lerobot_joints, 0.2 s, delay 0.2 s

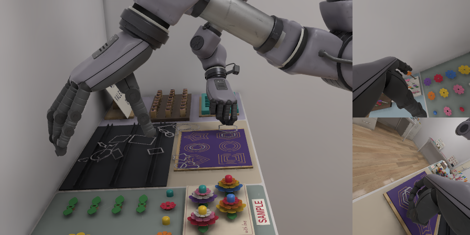R joints -51 46 89 99 -49 -138, 8 -430 24, 14 0 -99, -9 100 -2, 0, tips 15 40 108, 21 52 110, 5 44 64, -12 42 58, -28 39 53. L joints -10 4 132 3 -85 3, 393 281 283, 0 0 -100, -100 0 0, 96, tips 15 12 123, 26 -105 124, 5 -106 125, -16 -106 122, -40 -102 103. Torso joints 742. Base. Camera 429 930 500, -19 -94 -30, -97 22 -7
{"right_j1.pos": -51.4, "right_j2.pos": 45.8, "right_j3.pos": 89.3, "right_j4.pos": 98.9, "right_j5.pos": -48.7, "right_j6.pos": -138.2, "right_grip.pos": 0, "right_thumb_x.pos": 15.2, "right_thumb_y.pos": 39.9, "right_thumb_z.pos": 108.1, "right_index_x.pos": 21.3, "right_index_y.pos": 52.2, "right_index_z.pos": 109.6, "right_middle_x.pos": 5.0, "right_middle_y.pos": 44.4, "right_middle_z.pos": 64.0, "right_ring_x.pos": -11.6, "right_ring_y.pos": 41.9, "right_ring_z.pos": 57.9, "right_little_x.pos": -27.6, "right_little_y.pos": 39.5, "right_little_z.pos": 52.7, "left_j1.pos": -10.1, "left_j2.pos": 3.9, "left_j3.pos": 132.3, "left_j4.pos": 2.7, "left_j5.pos": -85.1, "left_j6.pos": 2.7, "left_grip.pos": 100, "left_thumb_x.pos": 15.0, "left_thumb_y.pos": 12.0, "left_thumb_z.pos": 123.1, "left_index_x.pos": 25.9, "left_index_y.pos": -105.4, "left_index_z.pos": 124.4, "left_middle_x.pos": 5.0, "left_middle_y.pos": -106.2, "left_middle_z.pos": 125.3, "left_ring_x.pos": -16.1, "left_ring_y.pos": -106.4, "left_ring_z.pos": 121.7, "left_little_x.pos": -39.7, "left_little_y.pos": -102.0, "left_little_z.pos": 103.2, "t1.pos": 742.4, "forward.pos": 0.0, "left.pos": 0.0, "turn_left.pos": 0.0}

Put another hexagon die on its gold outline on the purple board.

{"right_j1.pos": -43.2, "right_j2.pos": 42.9, "right_j3.pos": 78.0, "right_j4.pos": 102.3, "right_j5.pos": -60.8, "right_j6.pos": -144.9, "right_grip.pos": 0, "right_thumb_x.pos": 15.7, "right_thumb_y.pos": 43.8, "right_thumb_z.pos": 106.2, "right_index_x.pos": 21.3, "right_index_y.pos": 48.2, "right_index_z.pos": 107.4, "right_middle_x.pos": 5.0, "right_middle_y.pos": 44.4, "right_middle_z.pos": 63.9, "right_ring_x.pos": -11.5, "right_ring_y.pos": 41.5, "right_ring_z.pos": 58.1, "right_little_x.pos": -27.3, "right_little_y.pos": 39.2, "right_little_z.pos": 53.0, "left_j1.pos": -10.1, "left_j2.pos": 3.9, "left_j3.pos": 132.3, "left_j4.pos": 2.7, "left_j5.pos": -85.1, "left_j6.pos": 2.7, "left_grip.pos": 100, "left_thumb_x.pos": 15.0, "left_thumb_y.pos": 12.0, "left_thumb_z.pos": 123.1, "left_index_x.pos": 25.9, "left_index_y.pos": -105.4, "left_index_z.pos": 124.4, "left_middle_x.pos": 5.0, "left_middle_y.pos": -106.2, "left_middle_z.pos": 125.3, "left_ring_x.pos": -16.1, "left_ring_y.pos": -106.4, "left_ring_z.pos": 121.7, "left_little_x.pos": -39.7, "left_little_y.pos": -102.0, "left_little_z.pos": 103.2, "t1.pos": 742.5, "forward.pos": 0.0, "left.pos": 0.0, "turn_left.pos": 0.0}
